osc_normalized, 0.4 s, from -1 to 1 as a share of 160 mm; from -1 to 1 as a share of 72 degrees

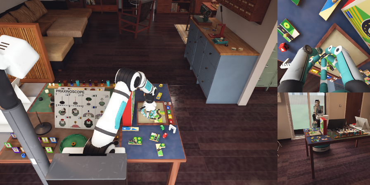R 586 -273 872, 4 -2 -100, 96 -29 5, 22, tips 0 -19 146, 18 -6 146, 11 16 146, -11 16 146, -19 -6 146. Base. Camera -452 -154 1880, 80 -3 -60, -2 -100 2

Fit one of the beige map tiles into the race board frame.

[-0.568, 0.330, 0.125, 0.004, 0.007, 0.046, 0.71, 0.000, 0.001, 0.006, 0.000, 0.000, 0.000, 0.000, 0.000, 0.000, 0.000, 0.000, 0.000, 0.000, 0.000, 0.000, 0.000, 0.000, 0.000]
